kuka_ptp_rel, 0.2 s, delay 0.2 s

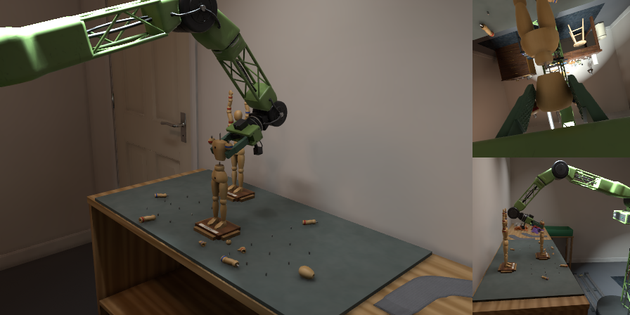R joints -17 71 68 0 106 0, 809 229 1111, -87 -26 -42, 29 -96 0, 59. Torso joints 973. Base. Camera 265 -1009 1487, 42 86 -28, 90 -43 1

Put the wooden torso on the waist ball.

PTP_REL {A1 -0.04, A2 0.20, A3 0.10, A4 0.04, A5 -0.30, A6 0.03}
GRIP(49.7)
